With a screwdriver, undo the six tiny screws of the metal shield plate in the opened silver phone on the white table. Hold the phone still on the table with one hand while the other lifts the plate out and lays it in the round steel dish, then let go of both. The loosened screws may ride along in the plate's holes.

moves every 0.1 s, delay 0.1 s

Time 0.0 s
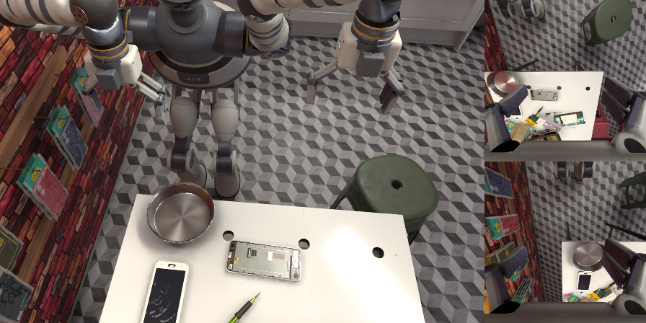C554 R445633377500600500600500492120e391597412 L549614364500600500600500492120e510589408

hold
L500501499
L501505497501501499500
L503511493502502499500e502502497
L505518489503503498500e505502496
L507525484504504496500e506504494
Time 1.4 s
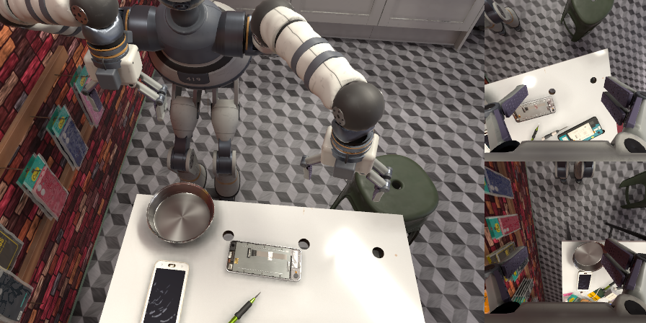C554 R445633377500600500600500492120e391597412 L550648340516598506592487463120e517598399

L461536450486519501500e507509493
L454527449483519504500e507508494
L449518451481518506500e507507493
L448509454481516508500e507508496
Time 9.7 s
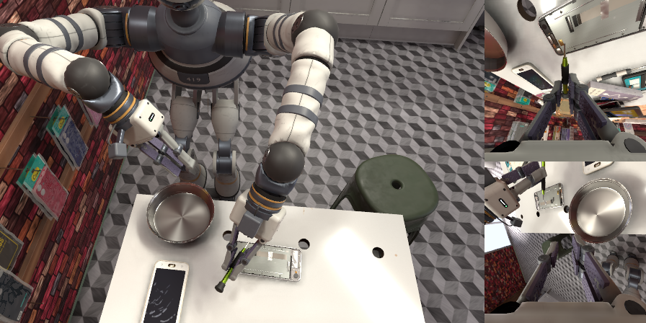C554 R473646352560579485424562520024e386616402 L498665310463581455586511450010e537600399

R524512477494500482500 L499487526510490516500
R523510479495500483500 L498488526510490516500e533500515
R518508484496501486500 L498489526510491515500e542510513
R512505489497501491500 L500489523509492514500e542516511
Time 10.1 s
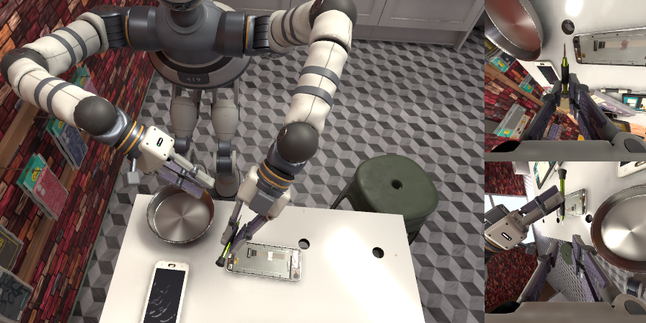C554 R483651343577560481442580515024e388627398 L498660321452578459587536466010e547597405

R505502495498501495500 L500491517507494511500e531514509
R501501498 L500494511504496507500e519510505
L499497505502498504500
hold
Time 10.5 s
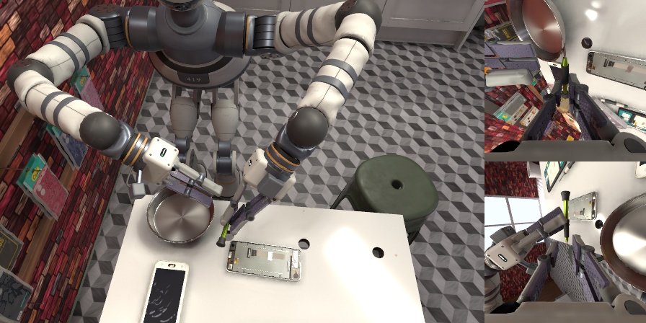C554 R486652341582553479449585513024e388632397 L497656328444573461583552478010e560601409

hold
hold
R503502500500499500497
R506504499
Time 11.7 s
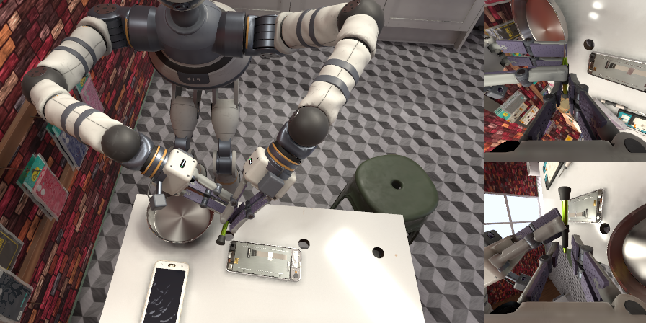C554 R494658338582553479448585511021e395635394 L497656328443573461582553479010e561602410

hold
hold
hold
R500500499500500500479
hold
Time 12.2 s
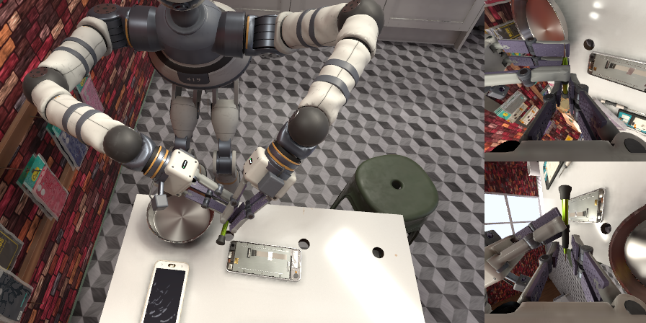C554 R495658339582553479448585511021e396635394 L497656328443573462582553479010e561602410

R500500500
hold
hold
hold
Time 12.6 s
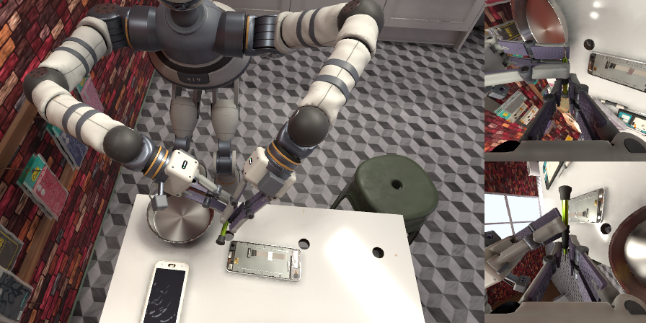C554 R495658338582553479448585511010e396635394 L497656328443572461582553479010e561602410

hold
hold
L501500500500500500519
hold
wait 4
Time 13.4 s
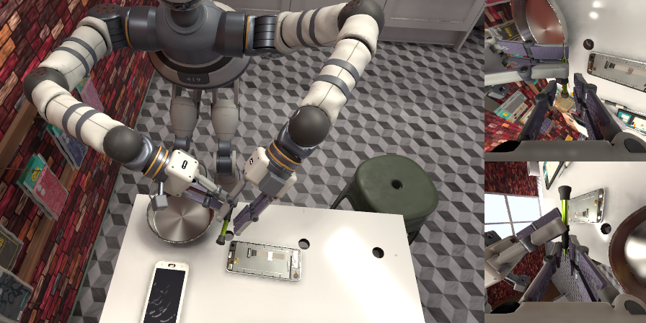C554 R495658338582553479448585511010e396635394 L497656328443572461582553479030e561602410

L500499500501501500500
L502496500502502499500
R500500500498499500500 L505493501504503499500e501506496
R500500500494496501500 L507488501507504498500e500509493
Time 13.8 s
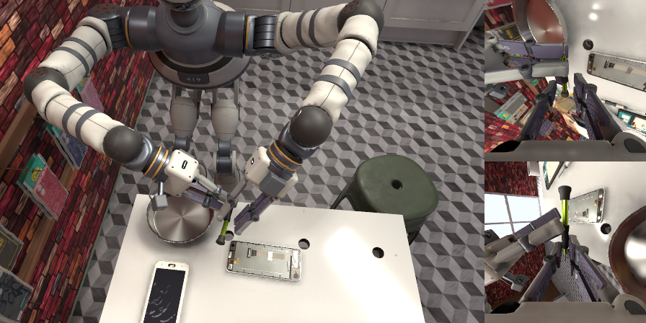C554 R495658338582553479448585510010e396635394 L498655328443574464582553478030e561602409

R500501500487492503500 L509487502510505497500e496510489
R500500500479486506500 L509487504512507497500
R500501500472481508500 L509491507513509497500
R500500500465478509500 L507492510514510496500
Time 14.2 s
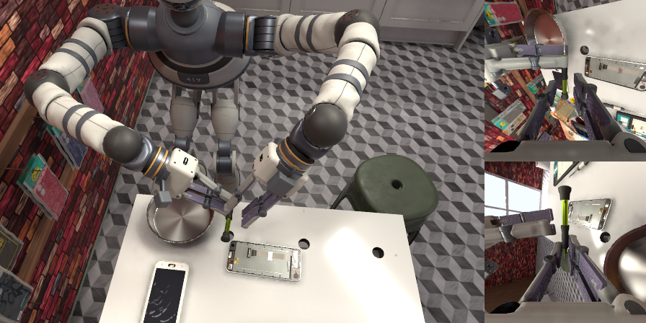C554 R495658338582553479444581484010e396636394 L502650330443580479582553479030e559606406

R500500500461475510500 L506494512515510496500
R499500500459474511500 L505494512514509496500
R500500500460474511500 L504496510512508497500
R500500500460474510500 L503497507509506497500
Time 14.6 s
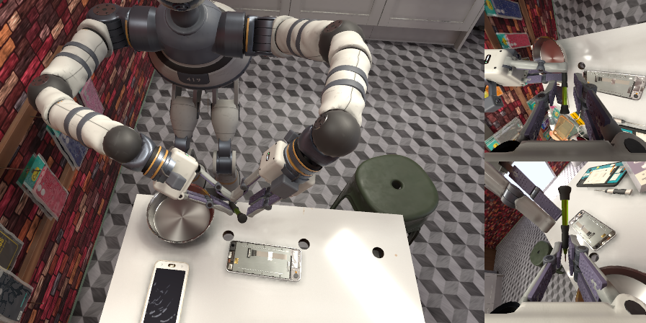C554 R495658338582553479450547427010e396639394 L505647334446584503582553479030e551607399

R500500500464477509500 L501499505505504498500
R500500500471481507500
R501500501481488505500
R500500500491494503500
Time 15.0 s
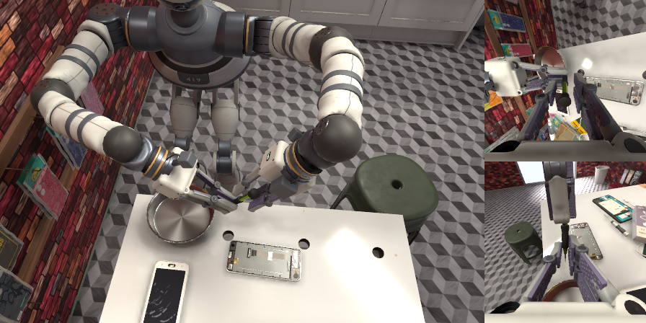C554 R494659338582553479474502404010e397642393 L505646336448585510582553478030e546609396

hold
hold
hold
L499501500
L498502500
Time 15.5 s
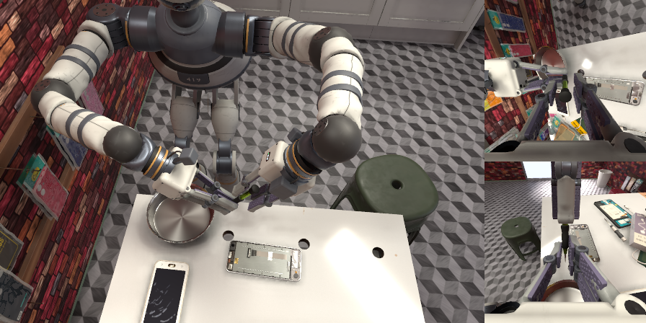C554 R494659338582554479477497403010e397642393 L505646336448585510582553478030e546609396

L497504501
L497505502500499501500
L498504502
L499503501
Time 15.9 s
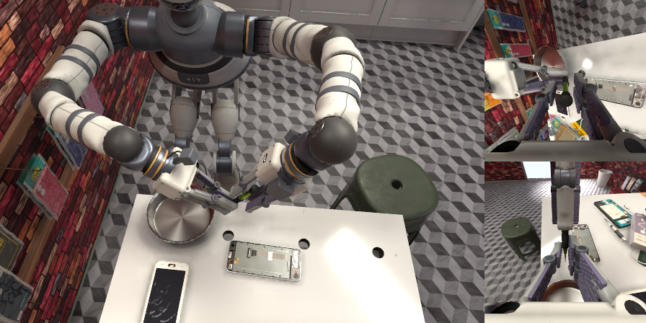C554 R495659338582553479477498403010e397642393 L504648337447585510582553479030e547609396

L499501500
hold
L500500500500500500470
hold
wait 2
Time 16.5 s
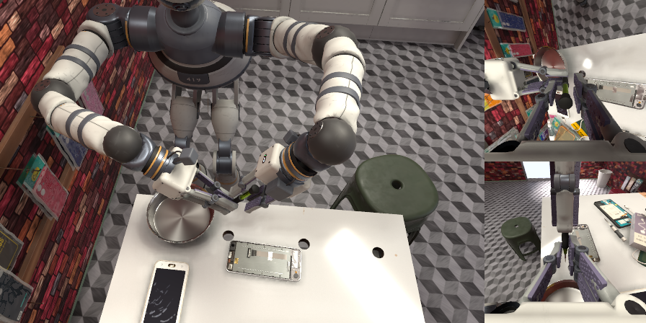C554 R495659338582554479477498403010e397642393 L504649337447584510582553479030e547609397

hold
hold
R500500500
hold
hold
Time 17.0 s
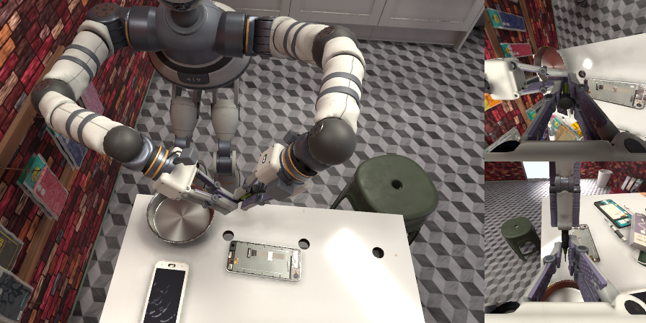C554 R495659338582553479477498403010e397642393 L504649337447584510582554479011e547609397

L500500500500500500510
L500500500500500500508
hold
hold
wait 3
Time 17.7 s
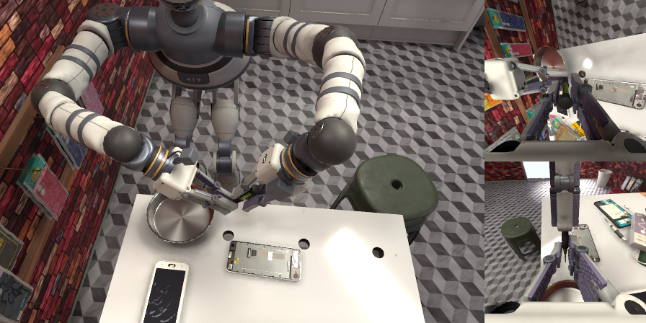C554 R495659338582554479477498403010e397642393 L504649337447584510582554479019e547609397

L499501500
L498502500
hold
L499502500
hold
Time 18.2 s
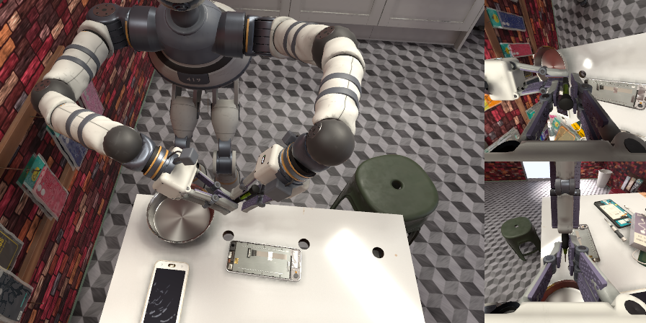C554 R495659338582554479477498403010e397642393 L503649337447584510582554479019e547609397

L500501500500500500481
hold
hold
hold
hold
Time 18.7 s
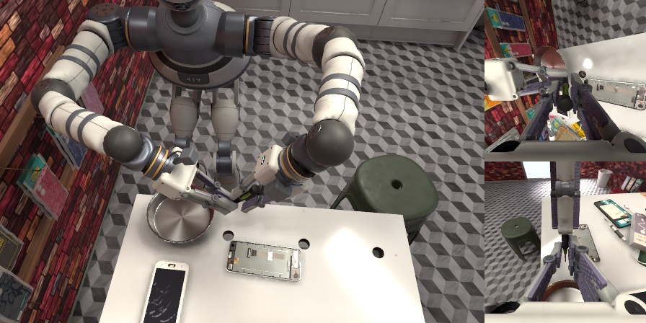C554 R495659338582554479477498403010e397642393 L503650337447584510582554479019e547609397

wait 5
R500500500500500500515
hold
hold
hold
hold
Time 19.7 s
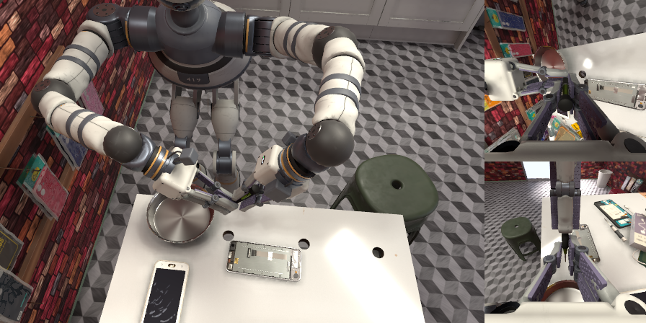C554 R495659338582553479477498403010e397642393 L503650337447584510582554479010e547609397

hold
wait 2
R499499500 L502500500
R497498501 L506500499
R496498501499500501500 L511501496500499497500
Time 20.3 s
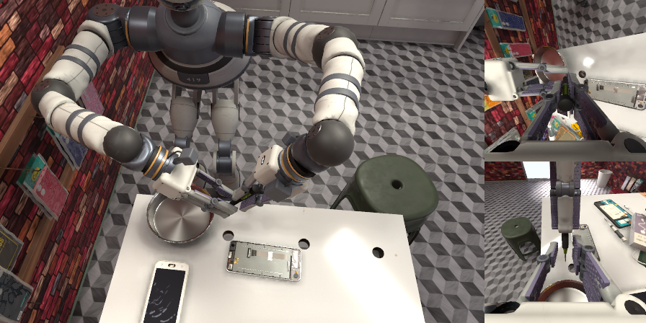C554 R494658338582553479477498403026e397642393 L503650337447584510582554479010e547609397

R494498500498501503500 L516502493500498494500
R494500499495502506500 L519505490499496490500
R497502498492503509500 L520507488499493485500
R501505497490503512474 L518508488498493484500
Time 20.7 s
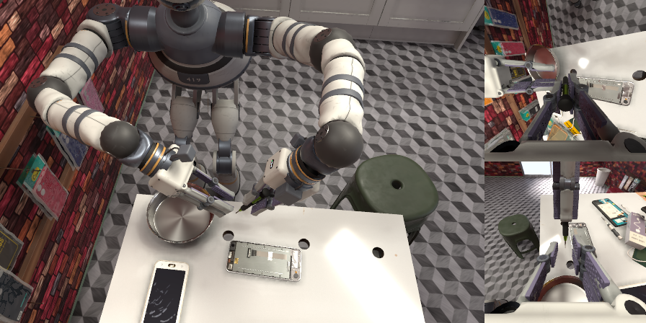C554 R492658338578557475475491404026e395638394 L510651334455589508587545482010e544609395

R502508495490503515500 L514506490498494486500
R502509495489503516500 L511505492499495489500
R501508494488504516500 L510504493500496490500
R501508495488504515500 L512506492499495488500
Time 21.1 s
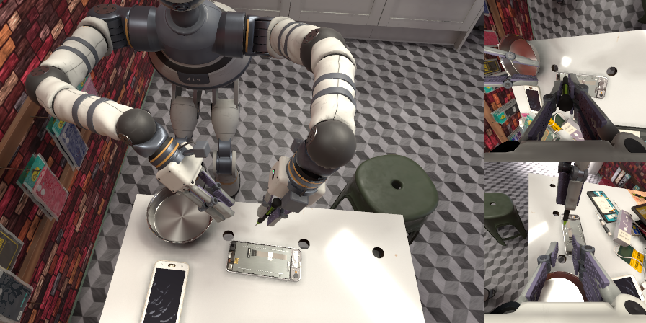C554 R493661337566566464475474407018e399633394 L516653330471595504595530488010e540609394

R502508495488504515500 L515507489498494484500
R502508495488504515500 L516509488498493484500
R502507494488504515500 L514511489499494486500
R502507495488504515500 L511513492499496489500
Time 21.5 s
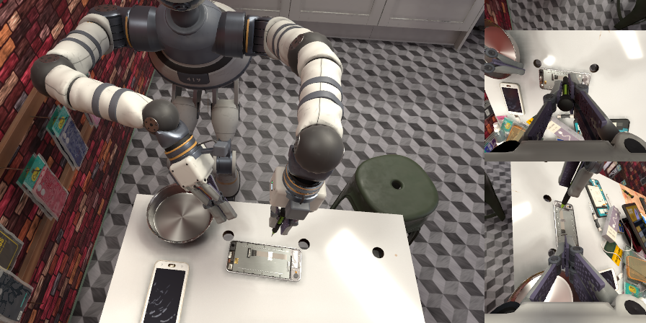C554 R493664334549570449478454414000e405626394 L521656326489599501599511496010e534610392

R502508495488504515500 L506513496499498493500
R502508495488504516500 L502512499500499497500
R502507495488504516500 L501509500
R502507495488504515500 L500506499
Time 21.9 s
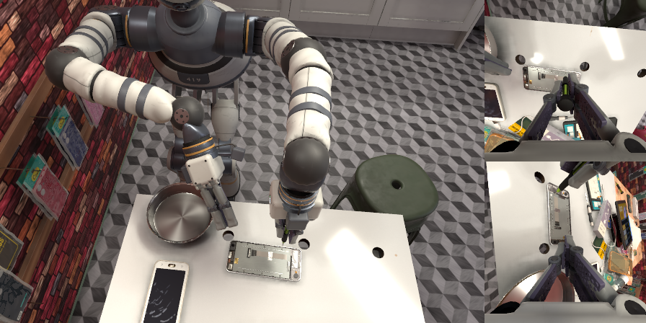C554 R494667332531569435485436425000e414621395 L524661324500600500600500500010e532612391

R502507495488504515500 L500502500
R502508495489504514500
R502509496490503513500
R502510496492503510500
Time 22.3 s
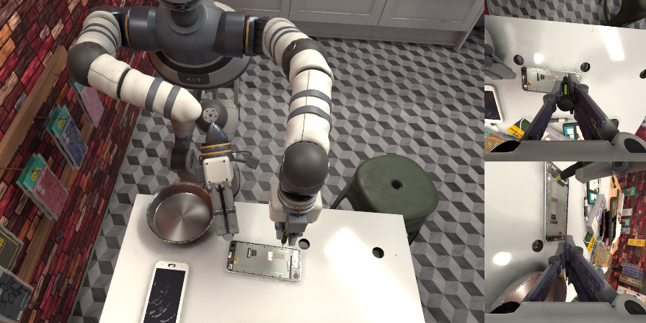C554 R495670330513562423496422437000e425620397 L524663324500600500600500500010e532612391

R502512497495502506500
R501514498498501504500
R500515498
R500513498
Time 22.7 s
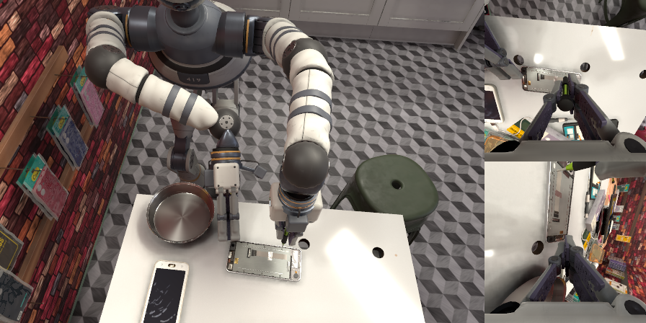C554 R496675328505556418503417444000e432623397 L524663324500600500600500500010e532612391

R500509498
R500505499
R500502500
hold
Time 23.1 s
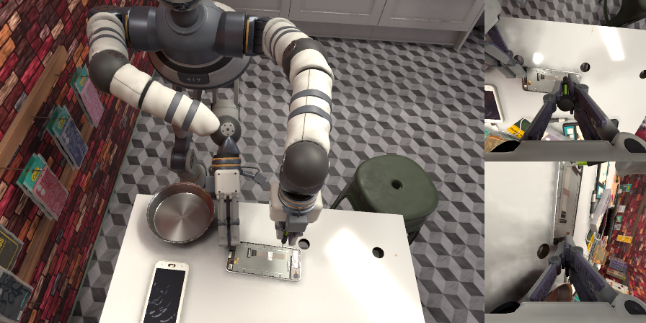C554 R496679328504556418504417444000e433625397 L524663324500600500600500500010e532612391

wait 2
R499501500
R500502500
R500503500
R500503500
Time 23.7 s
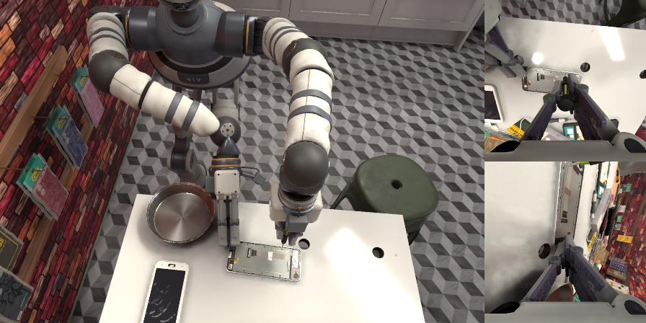C554 R496680328504557418504417444000e433626397 L524663324500600500600500500010e532612391

R500503500
R500503500
R500504500
R500504500500500500500
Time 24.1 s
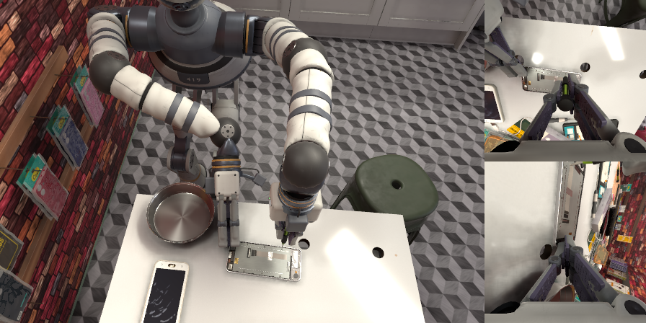C554 R496680328504556417504417444000e433626397 L524663324500600500600500500010e532612391

hold
hold
L500500499500521500500
L500500498500542500500
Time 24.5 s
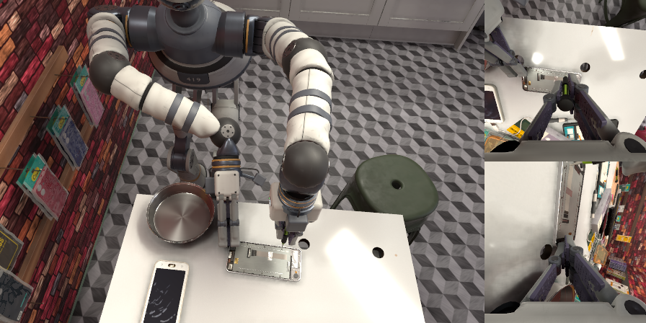C554 R496680328504555417503417445000e433626397 L524663324500600500600500500010e532612391

L500500498500552500500
L500500499500553500500
L500500499500553500500
L500501500500554500500e506503500
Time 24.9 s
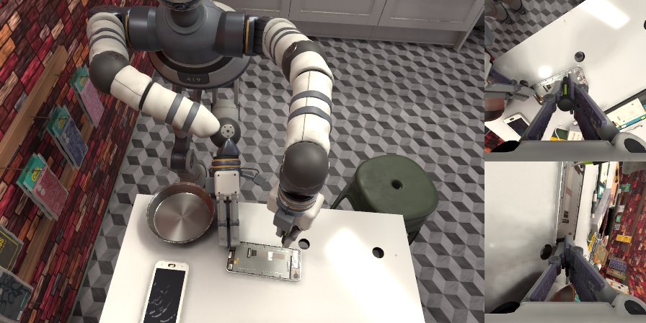C554 R496680328504555417503417445000e433626397 L524663324500600500579500439010e532613390

L500501500500553500500
L500500500500553500500
L500500499500553500500
L500500499500553500500
